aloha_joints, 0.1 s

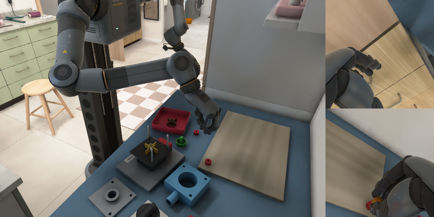R joints 20 50 -29 108 24 -74 55, 605 -288 126, 0 0 -100, 97 -25 0, 5, tips 17 37 123, 25 60 124, 6 57 124, -13 41 58. L joints 14 92 -52 141 -162 53 -97, 345 235 46, 0 0 -100, -100 0 0, 96, tips 17 13 122, 29 -106 123, 6 -107 125, -18 -107 121. Torso joints 769. Camera 727 -861 580, -36 75 -56, 90 44 1
[0.252, 1.603, -0.915, 2.457, -2.828, 0.917, -1.689, 1.00, 0.017, 0.013, 0.122, 0.029, -0.106, 0.123, 0.006, -0.107, 0.125, -0.018, -0.107, 0.121, 0.351, 0.866, -0.507, 1.878, 0.417, -1.300, 0.958, 0.05, 0.017, 0.037, 0.123, 0.025, 0.060, 0.124, 0.006, 0.057, 0.124, -0.013, 0.041, 0.058, 0.769]

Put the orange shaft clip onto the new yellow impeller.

[0.252, 1.604, -0.915, 2.457, -2.829, 0.917, -1.688, 1.00, 0.017, 0.013, 0.122, 0.029, -0.106, 0.124, 0.006, -0.107, 0.125, -0.018, -0.107, 0.121, 0.205, 0.975, -0.383, 2.026, 0.485, -1.307, 0.935, 0.00, 0.018, 0.050, 0.119, 0.024, 0.053, 0.122, 0.006, 0.051, 0.122, -0.013, 0.042, 0.057, 0.769]
